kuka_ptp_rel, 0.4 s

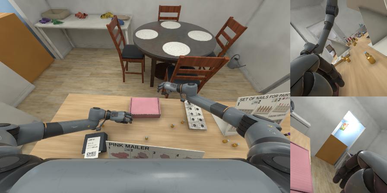R joints 33 49 -61 69 -22 36 71, 599 -125 118, 20 47 -86, 39 77 51, 21, tips 17 28 124, 25 65 124, 6 65 124, -14 65 121. L joints 29 66 -85 93 -7 41 39, 377 121 54, 1 -51 -86, -3 86 -51, 20, tips 17 -29 124, 25 -65 125, 6 -65 124, -14 -65 121. Torso joints 798. Base. Head 0 54. Camera 123 0 722, 58 0 -81, 0 -100 0

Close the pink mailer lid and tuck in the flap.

R: PTP_REL {A1 -1.36, A2 -8.07, A3 -0.42, A4 -12.21, A5 1.92, A6 4.27, A7 -8.39}
L: PTP_REL {A1 0.24, A2 -0.21, A3 -0.04, A4 -0.33, A5 0.01, A6 0.12, A7 0.17}
L: GRIP(20.3)
